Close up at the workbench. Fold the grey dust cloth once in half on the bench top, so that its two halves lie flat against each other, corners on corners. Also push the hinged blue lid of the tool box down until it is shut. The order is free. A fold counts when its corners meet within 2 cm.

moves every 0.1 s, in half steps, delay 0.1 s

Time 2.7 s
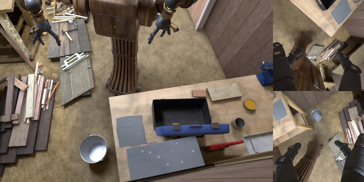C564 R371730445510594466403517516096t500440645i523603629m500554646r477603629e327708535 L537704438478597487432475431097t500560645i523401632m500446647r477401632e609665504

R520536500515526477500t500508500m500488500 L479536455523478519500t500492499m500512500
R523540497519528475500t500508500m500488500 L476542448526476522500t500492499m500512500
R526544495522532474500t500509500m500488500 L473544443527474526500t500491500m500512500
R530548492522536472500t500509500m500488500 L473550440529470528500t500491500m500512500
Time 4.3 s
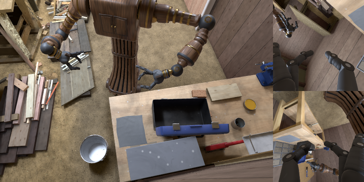C564 R406776437569572498510494599034t500472645i523599632m500523646r477599632e363781511 L516753390407532481533544416032t500528644i523398630m500478646r477398630e615702466

R527530489525520489500i500502498r500502498 L497520487509470514500e508552522
R525530489525520489500 L496520489511472515500e502520511
R523528488522518490500i500502498r500502498 L498520489512474511500e499504504
R523526488522516492500 L500516492511476508500e500502502
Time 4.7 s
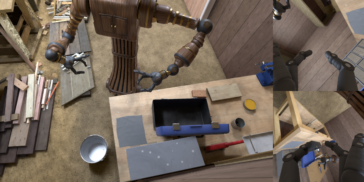C564 R413784434577564499526470592036t500472645i523599632m500525647r477599632e373788510 L516759386411522459546557432036t500528645i523397629m500475646r477397629e617713471

R522522490522514492500 L503514495509476508500e502518511
R522522492520514492500 L505516497511478508500e505552527
R524524491522516492500i500503498r500503498 L503516496511478508500
R533534486531520488500 L504520489514470511500
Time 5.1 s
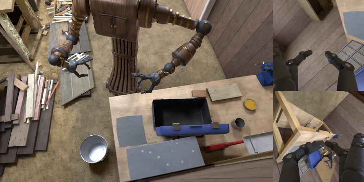C564 R419790431581558500535451580036t500472645i523598633m500525647r477598633e381791509 L516764384420520444553567448036t500528645i523397629m500475646r477397629e618719474

R543544480542524486500i500504496r500504496 L503526484522464515500
R545548479546526487500i500503497r500503497 L502530482525462515500
R546546477544526486500 L496532479525466515500
R545546479544526486500 L492532478525472515500
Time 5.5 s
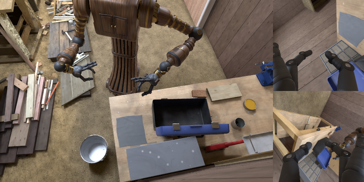C564 R428799427587549502541427555036t500472645i523601630m500525647r477601630e392795507 L518769380434523428556578473036t500528645i523397629m500475646r477397629e613746486

R545546479544526486500 L489538473529474516500
R545546479544524486500 L489544465532474515500
R546546477546524487500 L484548458534476515500
R548546477546524487500 L479554451537474518500
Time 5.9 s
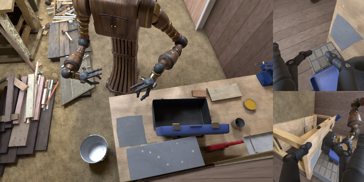C564 R438809422592539500538410519036t500472645i523602629m500525647r477602629e403797506 L516778374447532422549587503036t500528645i523397629m500475646r477397629e593774490

R549546477546526485500 L476558446539472520500
R552550476550528484500 L470564437543470521500
R556556475555530482500 L463572429549468520500
R552550476550526484500 L458574426551466521500
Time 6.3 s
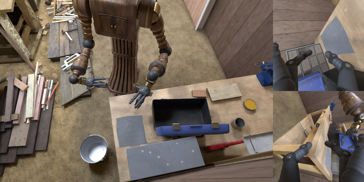C564 R449820417596529494527407477036t500472645i523602629m500525647r477602629e412798504 L510792361457548424531587538036t500528645i523397629m500475646r477397629e565792481

R543540480539520488500 L458572424549464518500
R525524489524514495500 L462562435542468515500
R509508498 L469548451533474509500
L483526474520484504500
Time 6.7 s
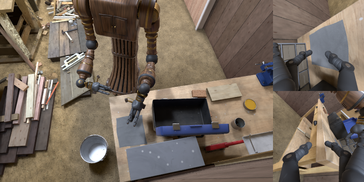C564 R458829412597523487513416447036t500472645i523602629m500525647r477602629e419797503 L502806347466567434507572569036t500528645i523397629m500475646r477397629e539793463

L495506493
hold
hold
hold
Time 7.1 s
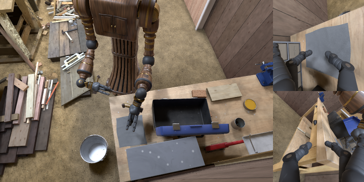C564 R459829412596523486512417446036t500472645i523602629m500525647r477602629e419797503 L499812342470574440498562578036t500528645i523397629m500475646r477397629e534791458

hold
L498516502
L495532503
L496536501
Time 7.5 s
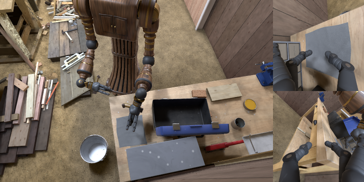C564 R459829412596523486512417446036t500472645i523602629m500525647r477602629e419797503 L499813342470574440498563578036t500528645i523397629m500475646r477397629e534791459

L498534500
L498532502
L500526502
L500514502
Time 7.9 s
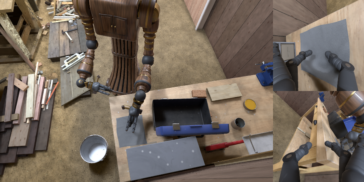C564 R459829412596523486512417446036t500472645i523602629m500525647r477602629e419797503 L498820342470574440498563578036t500528645i523397629m500475646r477397629e533792460

L500504500
Lt500501501
Lt500502501
hold
L500502500t500503501
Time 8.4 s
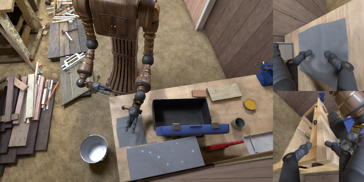C564 R459829413596523486512417446036t500472645i523602629m500525647r477602629e419797503 L498823342470574440498563578034t500526644i523397629m500475646r477397629e533792461

L500504500
Lt500504501
hold
L500506500
Lt500505501
Lt500506502
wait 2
L495506524502498502500t500507502
L488508549503498507500
L483508564503498507500
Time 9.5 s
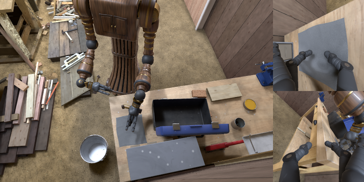C564 R459829412596523486512417446036t500472645i523602629m500525647r477602629e419797503 L497823346469574440497563578033t500525645i523397629m500475646r477397629e533793462

L482506570504498509500t500509502
L481506572504500509500t500510502
L482508570504500509500
L482508570504498509500t500511501
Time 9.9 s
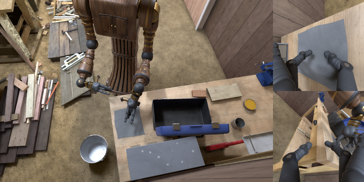C564 R459829413596523486512417446036t500472645i523602629m500525647r477602629e419797503 L493823360465573441492561579033t500525645i523397629m500475646r477397629e533797475

L484508570504498509500
L484508570506500509500t500512501
L481510572506500509500t500512502
L481510572504498509500t500512502
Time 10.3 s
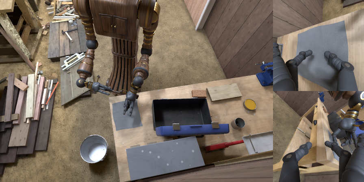C564 R459829412596523486512417446036t500472645i523602629m500525647r477602629e419797503 L490823373461572442488558580034t500526644i523397629m500475646r477397629e532799488

L482510570504498509500
L483510564505500507500t500513502
L487510553505500505500
L494510531
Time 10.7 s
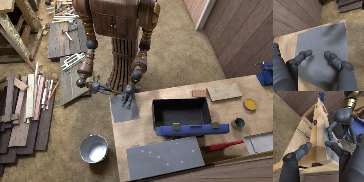C564 R459829413596523486512417446036t500472645i523602629m500525647r477602629e419797503 L486823389457570443483555581034t500526644i523397629m500475646r477397629e528800503

L497508514t500514503
hold
Lt500515503
hold
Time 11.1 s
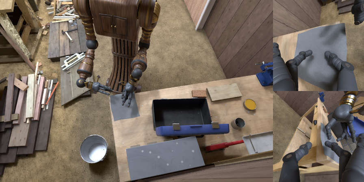C564 R459829412596523486512417446036t500472645i523602629m500525647r477602629e419797503 L485823391456570444482555582035t500527644i523397629m500475646r477397629e527799506

L499508504502502500500
L496500509502506500500
L499490516500508500500
L511480527495504497500
L524474542487500493500t500507500
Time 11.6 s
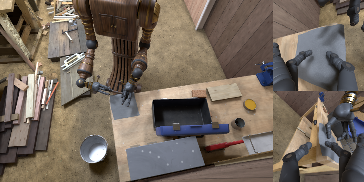C564 R459829412596523486512417446036t500472645i523602629m500525647r477602629e419797503 L485822393454570445485555582041t500533646i523397629m500475646r477397629e528799507

L535482558480498490500t500496499
R502498502 L545496570474496487500t500490498
L548502575472494486500t500489498
L548506573474494489500t500492499
